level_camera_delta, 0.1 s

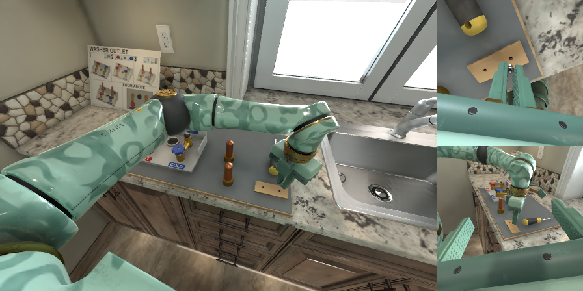R 376 206 63, -77 7 64, 59 -31 75, 110. L 187 404 268, 0 100 0, 58 0 -82, 10. Base. Camera 471, 0 69 72, 100 0 0

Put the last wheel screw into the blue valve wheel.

R500500500 L482455506500469500490 B500500500
